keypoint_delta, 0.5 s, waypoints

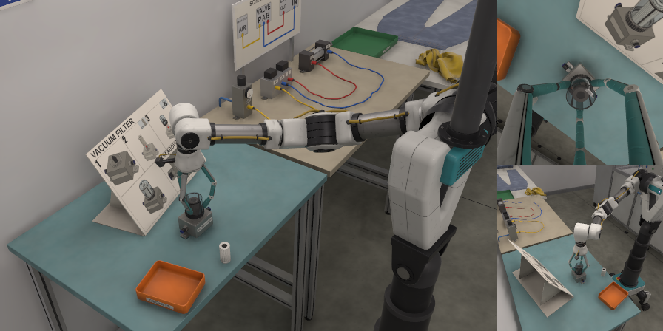R -185 992 1189, 0 100 0, 33 0 94, 45, tips 0 -28 198, 27 15 199, -24 13 199. Camera 1079, -1 58 81, 100 3 0

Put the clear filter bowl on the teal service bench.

R501496500555500526441500474t500527492i464480486m536482486
